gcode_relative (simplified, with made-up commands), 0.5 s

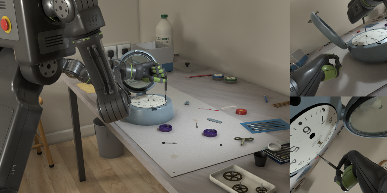R 463 -226 151, 27 -95 -16, 95 29 -9, 0, tips 17 36 107, 19 52 107, 7 45 63, -10 43 56, -22 42 51. L 448 44 26, 15 -34 -93, -83 47 -31, 0, tips 33 -78 94, 29 -110 122, 5 -40 64, -10 -38 59, -22 -37 54. Base. Camera -638 -989 554, 74 59 -33, 61 -79 -4

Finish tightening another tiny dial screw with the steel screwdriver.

T1 G91 G1 X0.3 Y0.4 Z-2.5 A-0.1 B-0.1 C-3.7 S0.0
